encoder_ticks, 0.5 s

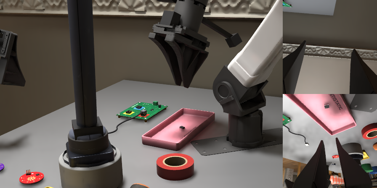R joints 28 -36 132 81 64 -85, 150 -211 107, -17 41 -90, -91 -41 -1, 20. L joints 29 -48 159 2 74 -14, 285 130 117, 63 -68 -38, 76 64 11, 75. Camera -639 54 340, 93 -21 -29, -24 -97 -5
2372,1635,3550,2975,2775,1078,20,2383,1506,3852,2076,2887,1892,75

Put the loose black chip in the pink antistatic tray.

done
